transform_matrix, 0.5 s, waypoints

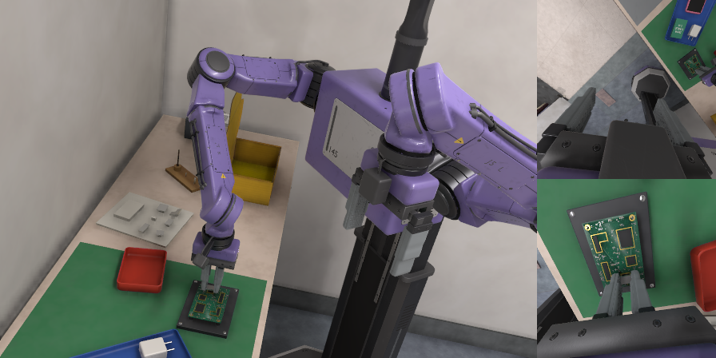R 436 -11 45, 0 -1 -100, 79 -61 0, 17. L 427 404 475, 0 0 -100, 0 -100 0, 94. Base. Camera 922 831 918, -49 -70 -51, -86 49 15
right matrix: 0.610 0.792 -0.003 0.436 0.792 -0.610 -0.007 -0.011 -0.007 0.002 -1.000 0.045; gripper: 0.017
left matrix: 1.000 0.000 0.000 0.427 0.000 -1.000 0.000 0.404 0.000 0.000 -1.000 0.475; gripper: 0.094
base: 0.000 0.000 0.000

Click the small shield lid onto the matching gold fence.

right matrix: 0.611 0.792 -0.001 0.436 0.792 -0.611 -0.003 -0.011 -0.003 0.001 -1.000 0.038; gripper: 0.000
left matrix: 1.000 0.000 0.001 0.427 0.000 -1.000 0.000 0.403 0.001 0.000 -1.000 0.475
